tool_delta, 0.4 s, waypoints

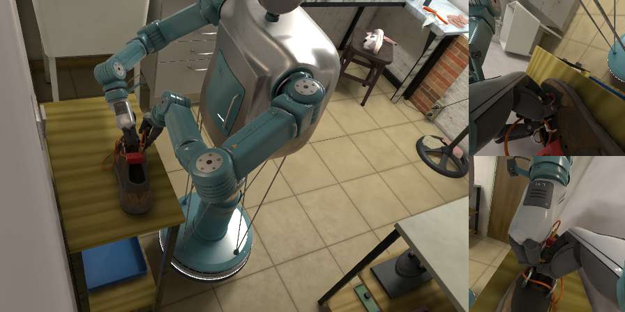R -103 880 790, 35 92 -17, 20 -25 -95, 4, tips 15 33 124, 15 61 126, 6 44 71. L -78 884 797, -24 91 -33, 38 -22 -90, 0, tips 16 -39 124, 16 -58 125, 7 -44 64. Base. Camera 1010, 17 73 66, 97 -23 0

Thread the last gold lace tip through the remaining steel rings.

R510496450501500486502t500499500i500501500m500499503 L510504501508495522500t500495498i501505499m500499498 B501500500
